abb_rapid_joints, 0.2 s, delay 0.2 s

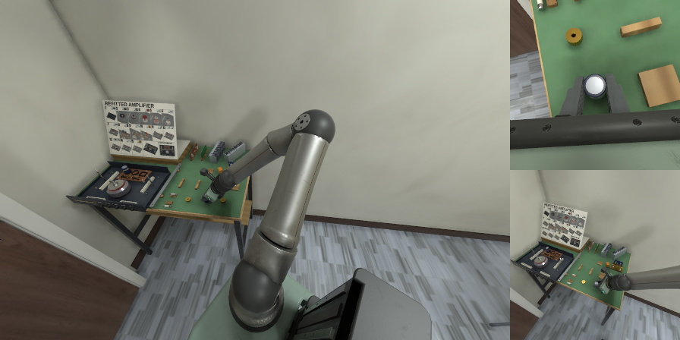R joints 87 48 59 134 49 -5 65, 463 -163 34, 60 22 -77, 34 -94 -1, 26. Torso joints 475. Camera -18 85 688, 43 -57 -70, -80 -60 0
MoveAbsJ [87.0,47.8,59.0,134.1,49.3,-4.6,64.8], vmax, fine, tool0;
g_MoveTo 25.9;
Set_torso [474.7];

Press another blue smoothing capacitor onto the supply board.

MoveAbsJ [86.5,35.8,58.1,133.9,53.2,5.2,68.0], vmax, fine, tool0;
g_MoveTo 15.9;
